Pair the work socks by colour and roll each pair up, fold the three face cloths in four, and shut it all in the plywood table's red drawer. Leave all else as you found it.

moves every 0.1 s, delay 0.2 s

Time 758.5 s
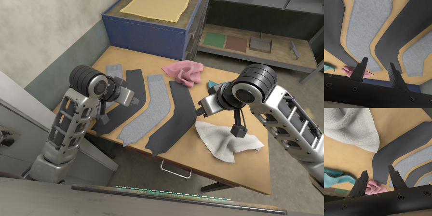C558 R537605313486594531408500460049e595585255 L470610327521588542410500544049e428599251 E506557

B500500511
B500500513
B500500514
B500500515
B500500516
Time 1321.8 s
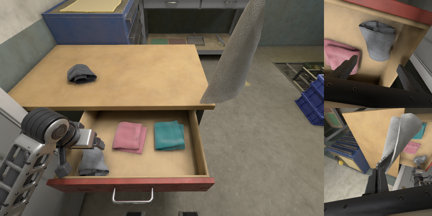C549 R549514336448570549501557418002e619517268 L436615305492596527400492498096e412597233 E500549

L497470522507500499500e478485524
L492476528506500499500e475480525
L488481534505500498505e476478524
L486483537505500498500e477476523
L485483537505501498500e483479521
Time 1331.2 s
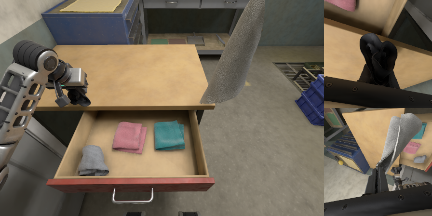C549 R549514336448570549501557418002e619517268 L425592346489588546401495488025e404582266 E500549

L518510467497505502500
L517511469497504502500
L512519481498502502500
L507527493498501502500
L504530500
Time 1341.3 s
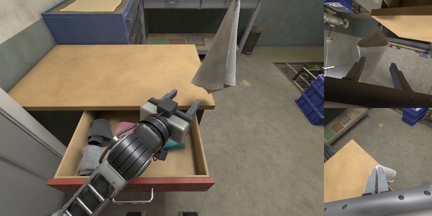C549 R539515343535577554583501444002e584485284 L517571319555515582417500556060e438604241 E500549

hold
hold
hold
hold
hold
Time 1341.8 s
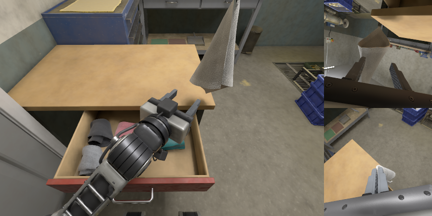C549 R539515343535577554583501444002e584485284 L517571319555515582417500556060e438604241 E500549

hold
hold
hold
hold
hold
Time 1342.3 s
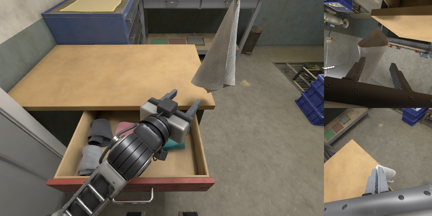C549 R539515343535577554583501444002e584485284 L517571319555515582417500556060e438604241 E500549

hold
hold
hold
hold
hold
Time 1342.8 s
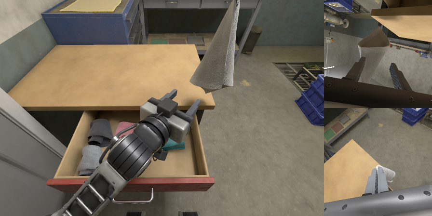C549 R539515343535577554583501444002e584485284 L517571319555515582417500556060e438604241 E500549

hold
hold
hold
hold
hold
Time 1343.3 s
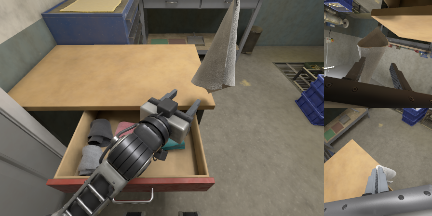C549 R539515343535577554583501444002e584485284 L517571319555515582417500556060e438604241 E500549

hold
hold
hold
hold
hold
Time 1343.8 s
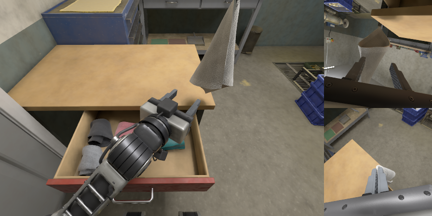C549 R539515343535577554583501444002e584485284 L517571319555515582417500556060e438604241 E500549

hold
hold
hold
hold
hold
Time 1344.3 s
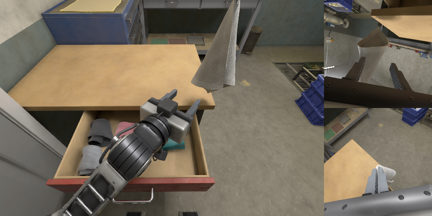C549 R539515343535577554583501444002e584485284 L517571319555515582417500556060e438604241 E500549

hold
hold
hold
hold
R499500500500506503500e495495499 L497500501
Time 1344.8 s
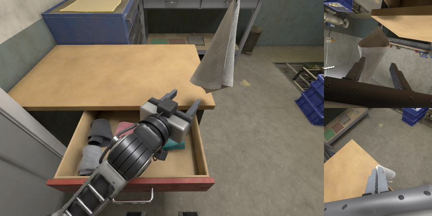C549 R539515343535577554583501444002e584485284 L517571319555515582417500556060e438604241 E500549

R498500500500512507500e491491497 L494501501501499500500
R497500500500514508500 L492501501
R497500500500514508500 L492500500500499499500
R497501500500514509500 L493500500500499499500
R497500500500515509500 L493501501
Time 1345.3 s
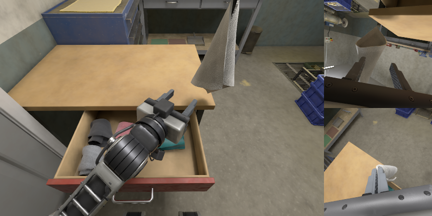C549 R538516344536580548572508431002e581483283 L514571320554514583416500555060e436604240 E500549

R497500500500515509500e493494498 L492501501501499500500
R497500500501515509500e492491495 L492500501
R497499499501514509500 L493500500500499500500
R497500500500514509500 L493500501500499500500
R497500501500514509500 L493501501500499499500
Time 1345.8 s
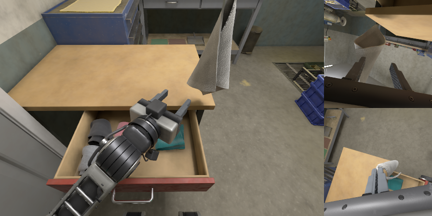C549 R536516344534586538549519415002e577481284 L510571320553513584416500553060e433604238 E500549

R496500500500514508500 L493501501
R496500500500514508500e495499501 L494500500501499500500
R496501501500514508500 L494500500
R496500501500514508500 L494500500
R495500501500514508500 L495501501
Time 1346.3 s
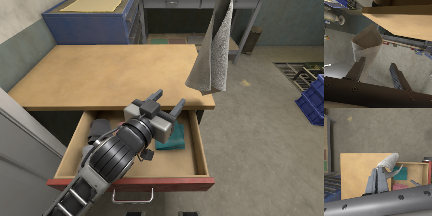C549 R534516344529591530522524405002e575482285 L507571320552512585415500552060e430604237 E500549

R495501500500514507500 L495501501500499499500
R496501501500514507500 L494500501
R495500501500513508500 L494500500
R495500501500513508500 L495500500
R495500501500514508500 L495500500501499500500
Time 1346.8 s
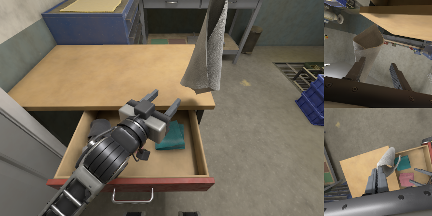C549 R532516344522595523493525403002e573483286 L503572321551512585414500551060e428603235 E500549

R495501501500514508500e498499500 L494500501
R495501501500513508500 L494501501
R495500501500513507500 L495500501
R495500501500514506500 L496500500500499500500
R495500501501515506500 L496500500
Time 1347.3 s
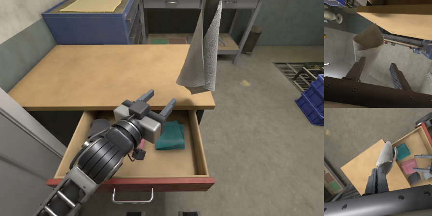C549 R529516345513597518466522409002e572483287 L500572321550511586414500550060e425602234 E500549

R495500500502515505500 L496501500
R495499500502515505500 L496501501
R495499501502514505500 L496500501
R495499501501514505500 L497500500
R496500501501515505500e499497498 L497500500e496498499
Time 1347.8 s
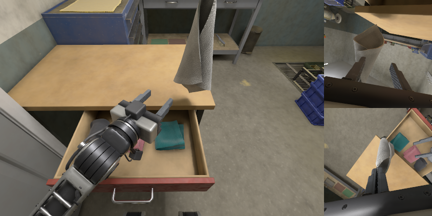C549 R526516345508598518440519422002e571483287 L498572321549511586413500550060e423602233 E500549

R495500501502515505500e499496497 L496500500501499499500e496498499
R495500501502515505500 L496500500e496499499
R495500501502514505500 L497501500e497499499
R496499501502514505500 L497500501e498499499
R496499501501515505500 L497500500
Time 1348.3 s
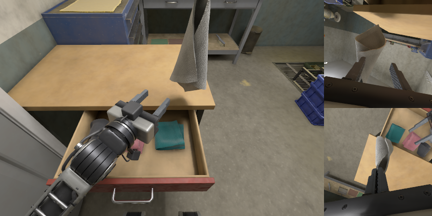C549 R524516346504598519420514442002e571482287 L496572321549510587413500549060e421601233 E500549

R495500501502515504500 L497500500
R495500501502515502500 L497500500500499500500
R495499501502515502500 L498500500
R495500501502516502500 L498500500
R495500501502516502500 L498500501
